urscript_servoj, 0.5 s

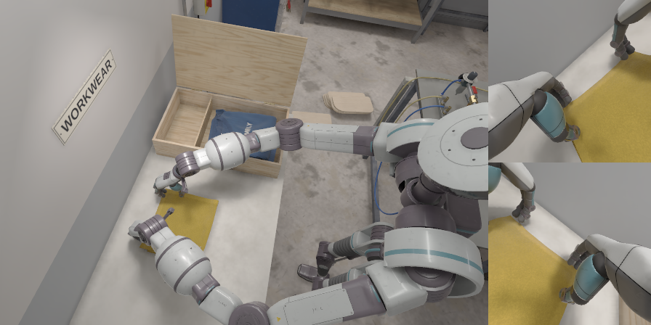R joints 70 14 -66 61 42 -64 33, 871 3 902, -12 -2 -99, 97 19 -12, 61, tips 21 18 153, 30 100 155, 6 99 154. L joints 73 32 -71 63 56 -59 26, 873 221 900, -16 3 -99, -98 11 17, 62, tips 21 -18 153, 29 -102 155, 6 -100 154. Torso joints 559. Base. Camera 459 533 2146, 10 -54 -84, -96 -28 6
servoj([1.2271, 0.2512, -1.1435, 1.0622, 0.7355, -1.1117, 0.5776]) # right
rq_move(124) # right
set_thumb([0.021, 0.018, 0.153]) # right
set_index([0.030, 0.100, 0.155]) # right
set_middle([0.006, 0.099, 0.154]) # right
servoj([1.2719, 0.5522, -1.2326, 1.1078, 0.9748, -1.0384, 0.4583]) # left
rq_move(121) # left
set_thumb([0.021, -0.018, 0.153]) # left
set_index([0.029, -0.102, 0.155]) # left
set_middle([0.006, -0.100, 0.154]) # left
set_torso([0.559])
set_base([0.000, 0.000, 0.0000])

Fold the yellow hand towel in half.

servoj([1.1898, 0.3151, -1.1372, 1.1889, 0.9011, -1.0478, 0.2536]) # right
rq_move(121) # right
set_thumb([0.021, 0.017, 0.153]) # right
set_index([0.030, 0.099, 0.155]) # right
servoj([1.2572, 0.5441, -1.1973, 1.0832, 1.1634, -0.9702, 0.0426]) # left
rq_move(122) # left
set_thumb([0.021, -0.017, 0.153]) # left
set_index([0.030, -0.099, 0.155]) # left
set_middle([0.006, -0.099, 0.154]) # left
set_base([0.000, 0.000, -0.0003])
